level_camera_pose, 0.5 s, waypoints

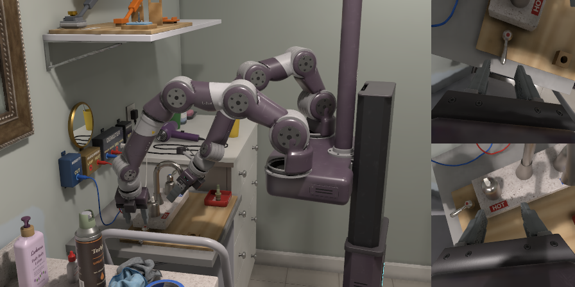R -143 655 1586, -57 78 27, 42 -1 91, 64. L -256 674 1431, 3 91 42, 100 0 -8, 46. Base. Camera 782, 0 29 96, 100 1 0
R464664646443578527542499591064 L436668608503591542600500492046 B500500500

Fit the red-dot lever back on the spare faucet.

R486663646447581526543499590064 L438675618505577563600500492046
